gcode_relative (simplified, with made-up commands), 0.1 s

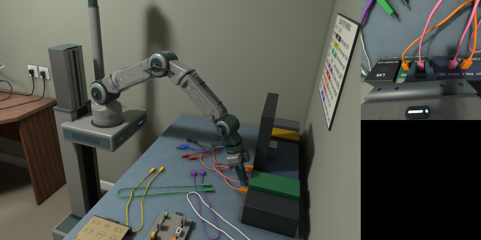R 771 -168 56, 39 -8 -92, 2 100 -8, 23. Base. Camera 838 -1073 710, -31 85 -43, 93 36 3

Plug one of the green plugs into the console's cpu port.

G91 G1 X-1.1 Y0.1 Z1.4 A0.0 B0.0 C0.0 S30.8
